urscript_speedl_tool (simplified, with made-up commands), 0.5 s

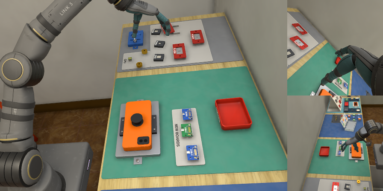R -35 397 666, 2 100 0, 100 -2 -2, 81, tips 13 -10 103, 18 89 104, 3 90 105. Camera 611, -10 70 71, 99 14 0

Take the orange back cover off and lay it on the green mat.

speedl(in_tool([-0.070, -0.082, -0.084, -0.07, 0.05, -0.09]), a=5)
rq_move(0)
set_thumb([0.000, 0.000, 0.000])
set_index([0.000, 0.000, 0.000])
set_middle([0.000, 0.000, 0.000])
